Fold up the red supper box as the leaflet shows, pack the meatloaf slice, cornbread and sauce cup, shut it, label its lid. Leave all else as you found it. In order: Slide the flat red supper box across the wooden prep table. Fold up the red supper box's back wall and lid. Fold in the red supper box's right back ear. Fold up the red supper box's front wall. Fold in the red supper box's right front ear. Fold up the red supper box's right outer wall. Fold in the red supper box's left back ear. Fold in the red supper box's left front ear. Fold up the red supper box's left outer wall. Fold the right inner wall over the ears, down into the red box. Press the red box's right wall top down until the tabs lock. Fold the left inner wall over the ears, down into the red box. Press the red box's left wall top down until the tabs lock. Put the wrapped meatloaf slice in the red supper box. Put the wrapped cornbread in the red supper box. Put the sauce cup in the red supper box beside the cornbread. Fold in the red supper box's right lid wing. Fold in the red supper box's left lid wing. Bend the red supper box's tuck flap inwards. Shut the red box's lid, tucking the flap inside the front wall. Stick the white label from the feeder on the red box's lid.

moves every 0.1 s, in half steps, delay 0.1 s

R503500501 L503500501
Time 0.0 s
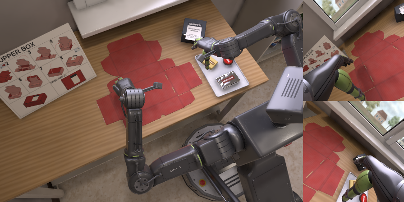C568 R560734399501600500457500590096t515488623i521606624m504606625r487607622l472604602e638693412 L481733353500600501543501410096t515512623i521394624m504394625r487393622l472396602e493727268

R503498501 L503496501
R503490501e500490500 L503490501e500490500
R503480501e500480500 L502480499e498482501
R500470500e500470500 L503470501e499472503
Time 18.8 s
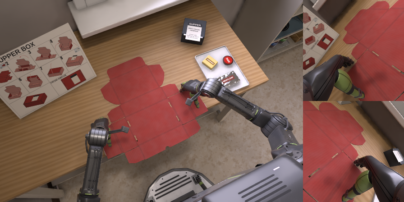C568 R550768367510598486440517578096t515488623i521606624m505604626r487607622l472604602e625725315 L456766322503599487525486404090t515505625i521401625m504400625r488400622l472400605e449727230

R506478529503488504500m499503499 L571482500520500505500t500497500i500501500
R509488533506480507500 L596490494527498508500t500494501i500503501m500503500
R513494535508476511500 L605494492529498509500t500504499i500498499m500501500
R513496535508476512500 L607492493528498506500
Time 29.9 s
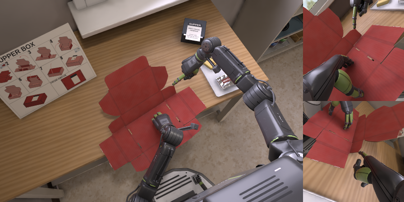C568 R557765393526596509408528471000t529583580i527643597m506540564r490538559l487528593e603703337 L520772328502600493531493405089t515505624i521401625m504400624r487401621l472401605e492743242

R509498504502502492500
hold
Lm501488501
hold
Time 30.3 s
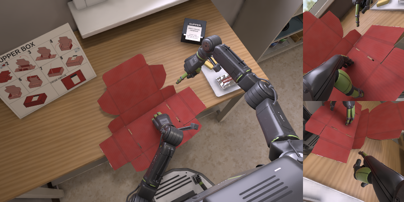C568 R558764394530595509409531472000t529583580i527643597m506540564r490538559l487528593e604703338 L520772328502600493531493405089t515505624i521401625m504401625r487401621l472401605e492743242

hold
R496504503 Lm500488500
Lm500488500
hold
hold
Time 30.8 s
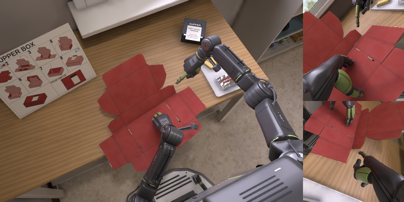C568 R558765394530595509409531472000t529583580i527643597m506540564r490538559l487528593e603702338 L520772328502600493531493405089t515505624i521401625m504401625r487401621l472401605e492743242

R503504488501514494500 L497516496m500489500
R508508473501528487500 L496512498
R510510465502532486500 L498508499
R509508467502530486500 L498504499
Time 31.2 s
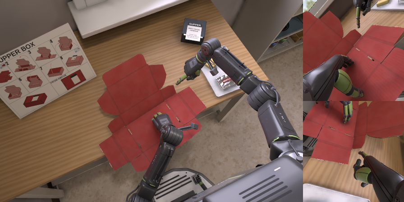C568 R560766389538593505408538487000t529583580i527643597m506540564r490538559l487528593e609706336 L520772328503600492531492405090t515505624i521401625m504398626r487401621l472401605e492743243

R507512470502526486500 L498500499
R506520474501520489500 L498496499m500495499
R506524478500516491500 L498492499m500499500
R506524478501514494500 L496490503m500506500
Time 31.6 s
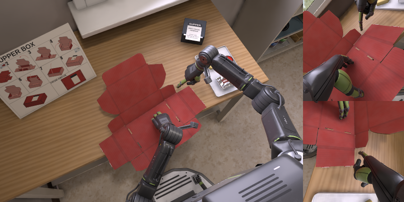C568 R562770383546589498412546504000t529583580i527643597m506540564r490538559l487528593e612709333 L520771328503599490531490405093t515505624i521401625m504391625r487401621l472401605e492743244

R505514480501510498500 L483494518500496500500m500509500
R506506483500508500500i500501500 L468500536500494500500m500509500e478486534
R506506483499508497500 L461502546500492500500e465478543
R506504483499508497500i502498502 L459502545500492500500
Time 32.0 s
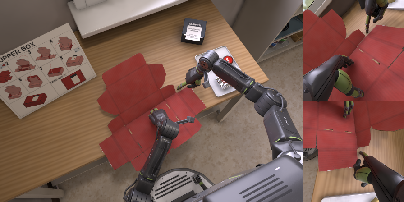C568 R562771380545589495412546510000t529583580i525645595m506540564r490538559l487528593e616710332 L514770335503599490534489407089t515505624i521401625m504401625r487401621l472401605e488740250

R507504481499508497500i504497503 L472500536
R508504482500508496500i506498502 L485500524
R510504483500506496500i505496504 L490498522
R508504482499506497500i503495505 L490500522
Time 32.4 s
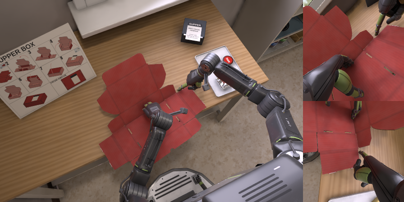C568 R563771377545589493412546516000t529583580i529645594m506540564r490538559l487528593e619711330 L509770342504599490536489407088t515505624i521401625m504401625r487401621l472401605e487738255

R508504482497508496500i501494507 L489500519
R509504485497508496500i498493507 L490500517
R508504488i495493508 L492500512
Ri493493507
